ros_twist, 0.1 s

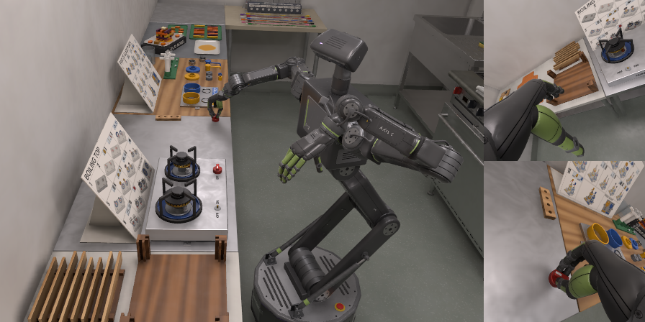R 311 -594 33, -1 0 -100, 64 -77 0, 7, tips 15 36 124, 23 57 125, 6 58 125, -10 40 60, -21 40 55. L 331 374 354, 0 0 -100, -100 0 0, 96, tips 15 12 123, 21 -106 124, 4 -106 125, -13 -107 122, -28 -104 102. Base. Camera 841 1293 1060, -28 -79 -55, -95 31 5

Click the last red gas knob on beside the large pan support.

right_twist: {linear: {x: 0.022, y: 0.074, z: 0.023}, angular: {x: 0.00, y: 0.00, z: 0.17}}
right_gripper: {position: 0.000}
right_thumb: {thumb_x: 0.000, thumb_y: 0.000, thumb_z: 0.000}
right_index: {index_x: 0.000, index_y: 0.000, index_z: 0.000}
right_middle: {middle_x: 0.000, middle_y: 0.000, middle_z: 0.000}
right_ring: {ring_x: 0.001, ring_y: -0.001, ring_z: -0.017}
right_little: {little_x: -0.003, little_y: 0.008, little_z: -0.012}
left_twist: {linear: {x: 0.000, y: 0.000, z: 0.000}, angular: {x: 0.00, y: 0.00, z: 0.00}}
left_gripper: {position: 0.096}
left_thumb: {thumb_x: 0.000, thumb_y: 0.000, thumb_z: 0.000}
left_index: {index_x: 0.000, index_y: 0.000, index_z: 0.000}
left_middle: {middle_x: 0.000, middle_y: 0.000, middle_z: 0.000}
left_ring: {ring_x: 0.000, ring_y: 0.000, ring_z: 0.000}
left_little: {little_x: 0.000, little_y: 0.000, little_z: 0.000}
cmd_vel: {linear: {x: 0.000, y: 0.000}, angular: {z: 0.00}}
